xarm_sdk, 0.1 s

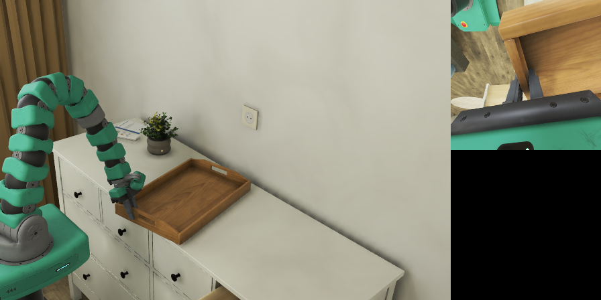R 30 409 31, 38 9 -92, -22 98 0, 13. Camera 1392 -469 1152, -63 62 -47, 68 73 5
arm.set_servo_cartesian([30.4, 408.8, 30.8, -179.9, 22.8, -167.2])
arm.set_gripper_position(99)

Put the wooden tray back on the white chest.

arm.set_servo_cartesian([30.8, 408.1, 29.8, -179.3, 22.5, -167.0])
arm.set_gripper_position(401)
